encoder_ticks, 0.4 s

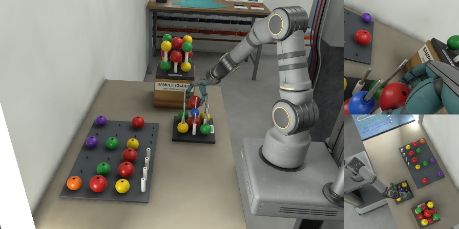R joints 60 17 0 122 67 25 -82, 339 -319 119, 10 14 -99, 83 -56 0, 45, tips 14 10 105, 17 67 105, 2 68 105. Torso joints 572. Base. Camera 396 811 747, 3 -85 -53, -100 -6 4
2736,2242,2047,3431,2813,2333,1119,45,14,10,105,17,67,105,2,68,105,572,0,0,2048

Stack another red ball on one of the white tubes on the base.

2759,2283,2073,3435,2900,2310,1019,30,15,28,102,17,56,104,3,63,105,572,0,0,2048
